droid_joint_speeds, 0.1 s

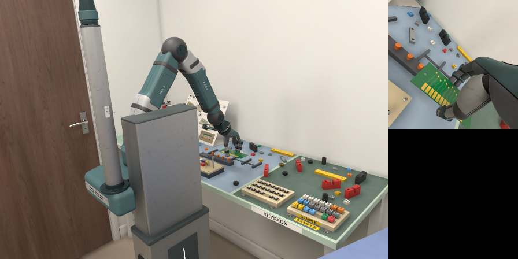R joints 93 27 126 -11 -4, 47 -499 973, -4 -2 -100, 1 -100 2, 54, tips 15 11 125, 24 80 125, 7 80 125. Torso joints 711. Base. Camera -859 516 1518, 73 -62 -30, -66 -75 -6

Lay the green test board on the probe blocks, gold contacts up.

[0.02, 0.00, 0.00, 0.00, -0.01, 0.48, 0.000, 0.000, 0.000, 0.000, 0.000, 0.000, 0.000, 0.000, 0.000, 0.000, 0.071, 0.000, 0.00]
